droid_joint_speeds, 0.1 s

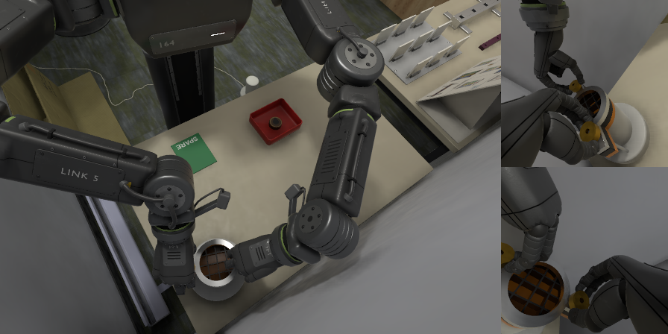R joints 109 36 -120 104 61 -69 98, 576 -163 169, 0 0 -100, 94 -34 0, 21, tips 13 22 104, 20 55 105, 5 57 105, -8 35 48, -18 35 43. L joints 86 7 -89 49 118 -67 -60, 597 -53 167, 0 -1 -100, 8 100 -1, 21, tips 12 -23 104, 20 -58 106, 5 -56 105, -8 -36 47, -18 -35 43. Torso joints 717. Base. Camera 640 -125 722, -35 24 -90, 38 92 10

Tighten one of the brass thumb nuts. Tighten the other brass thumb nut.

[0.02, 0.25, -0.01, 0.08, -0.03, 0.58, -0.90, 0.71, 0.000, -0.016, 0.001, 0.000, 0.018, 0.001, 0.000, 0.022, 0.001, 0.000, 0.000, 0.000, 0.000, 0.000, 0.000, 0.10, 0.37, -0.24, 0.80, -0.34, 0.76, 1.31, 0.70, 0.001, 0.011, 0.001, 0.000, -0.012, 0.000, 0.003, -0.010, 0.001, 0.000, 0.000, 0.000, 0.000, 0.000, 0.000, 0.000, 0.000, 0.000, 0.00]
